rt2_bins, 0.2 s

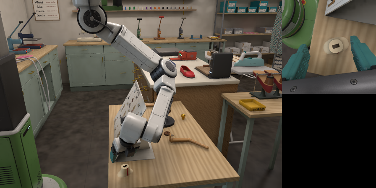R 416 -185 98, -16 47 -87, 94 33 0, 75. Base. Camera 382 -947 654, 14 93 -35, 99 -15 -1

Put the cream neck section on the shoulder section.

0 130 129 119 128 128 137 83 128 128 128
